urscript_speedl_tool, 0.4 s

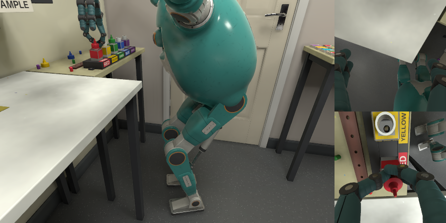R -327 151 968, 2 100 2, 98 -1 -21, 2, tips 0 -8 140, 12 -2 139, -12 23 146. L -208 40 624, 0 100 0, -10 0 100, 126, tips 0 75 145, 12 -74 147, -12 -74 147. Base. Camera 1056, 0 46 89, 100 -1 0

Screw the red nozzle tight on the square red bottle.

speedl(in_tool([0.003, 0.001, -0.001, 0.01, 0.01, 0.51]), a=5) # right
rq_move(255) # right
set_thumb([0.000, 0.000, 0.000]) # right
set_index([0.000, 0.000, 0.000]) # right
set_middle([0.000, 0.000, 0.000]) # right
speedl(in_tool([0.000, 0.000, 0.000, 0.00, 0.00, 0.00]), a=5) # left
rq_move(0) # left
set_thumb([0.000, 0.000, 0.000]) # left
set_index([0.000, 0.000, 0.000]) # left
set_middle([0.000, 0.000, 0.000]) # left
set_base([0.000, 0.000, 0.000])
